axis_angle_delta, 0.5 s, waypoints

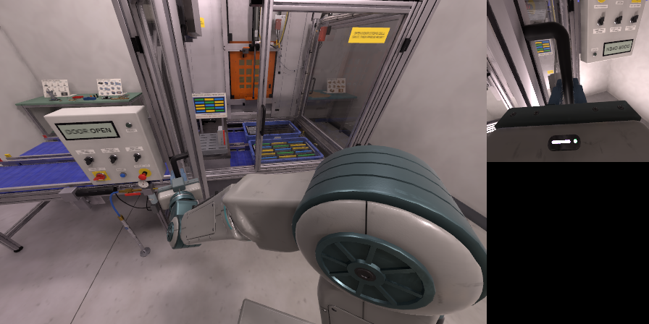R 348 500 1269, 77 64 1, -64 77 1, 18. Base. Head 16 35. Camera 7 176 1615, 78 22 -58, 28 -96 0

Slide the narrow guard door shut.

position: 10.1 -8.4 0.0; rotation: 0.00 -0.01 -1.00 9.3; gripper: 0.0
head: -0.1 0.0
